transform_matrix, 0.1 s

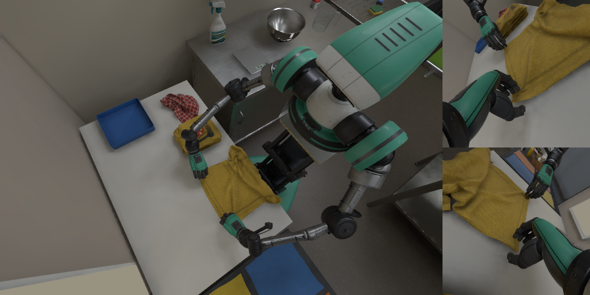R 498 -177 851, 6 4 -100, 11 99 5, 38, tips 15 21 124, 21 73 126, 4 74 125, -12 73 122, -28 75 109. L 513 128 849, 7 -5 -100, -2 100 -5, 38, tips 15 -20 124, 21 -73 125, 4 -73 126, -12 -74 122, -28 -76 109. Base. Camera 665 166 1916, -28 -34 -90, -83 55 5
right matrix: -0.992 0.114 0.060 0.498 0.117 0.992 0.040 -0.177 -0.055 0.046 -0.997 0.851; gripper: 0.038; thumb: 0.015 0.021 0.124; index: 0.021 0.073 0.126; middle: 0.004 0.074 0.125; ring: -0.012 0.073 0.122; little: -0.028 0.075 0.109
left matrix: -0.998 -0.019 0.066 0.513 -0.023 0.999 -0.050 0.128 -0.065 -0.051 -0.997 0.849; gripper: 0.038; thumb: 0.015 -0.020 0.124; index: 0.021 -0.073 0.125; middle: 0.004 -0.073 0.126; ring: -0.012 -0.074 0.122; little: -0.028 -0.076 0.109
base: 0.000 0.000 0.000

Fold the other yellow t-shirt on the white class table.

right matrix: -0.991 0.117 0.061 0.498 0.119 0.992 0.038 -0.177 -0.056 0.045 -0.997 0.842; index: 0.021 0.074 0.125; middle: 0.004 0.074 0.126
left matrix: -0.998 -0.020 0.066 0.514 -0.023 0.999 -0.049 0.128 -0.065 -0.051 -0.997 0.844; thumb: 0.015 -0.021 0.125; ring: -0.012 -0.073 0.122; little: -0.028 -0.075 0.109
